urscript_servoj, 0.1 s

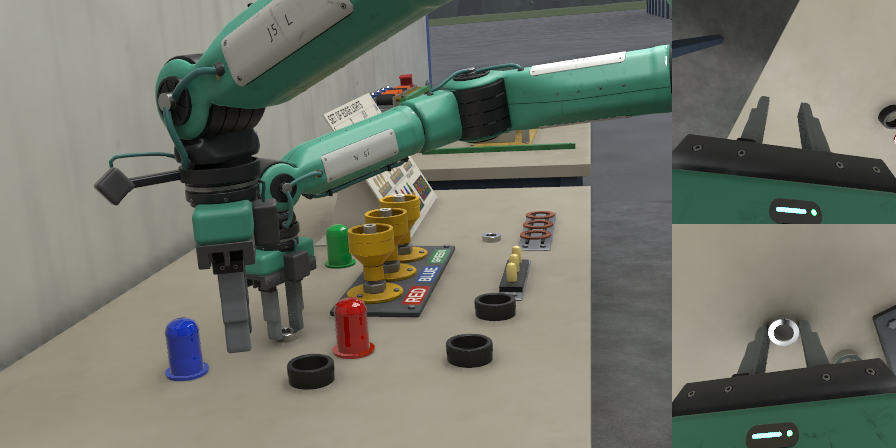R joints 85 8 -98 56 -88 80 -110, 728 -28 18, -1 0 -100, -37 -93 0, 35. L joints -43 134 29 94 121 -67 46, 603 406 181, 0 0 -100, 36 -93 0, 34. Torso joints 589. Base. Camera 297 1076 442, 29 -93 -23, -96 -28 -8
servoj([1.4907, 0.1462, -1.7175, 0.9819, -1.5410, 1.3939, -1.9280]) # right
rq_move(174) # right
servoj([-0.7497, 2.3362, 0.4977, 1.6453, 2.1100, -1.1765, 0.7970]) # left
rq_move(176) # left
set_torso([0.589])
set_base([0.000, 0.000, 0.0000])

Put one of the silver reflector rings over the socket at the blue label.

servoj([1.4958, 0.1472, -1.7154, 0.9858, -1.5389, 1.3987, -1.9254]) # right
rq_move(180) # right
set_base([0.000, 0.000, 0.0001])
